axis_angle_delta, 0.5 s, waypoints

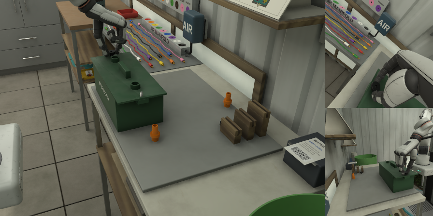R 540 390 161, 0 0 -100, 99 14 0, 9, tips 17 46 177, 26 89 179, 9 63 99, -14 59 88, -31 58 79. Base. Camera 321 -763 612, 30 80 -52, 94 -35 0

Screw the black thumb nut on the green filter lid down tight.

position: -0.1 0.0 0.0; rotation: -0.47 0.84 -0.26 0.1; gripper: 1.8; thumb: 0.2 -0.6 0.0; index: -0.4 0.5 0.0; middle: 0.0 0.0 0.0; ring: 0.0 0.0 0.0; little: 0.0 0.0 0.0
base: 0.0 0.0 0.0
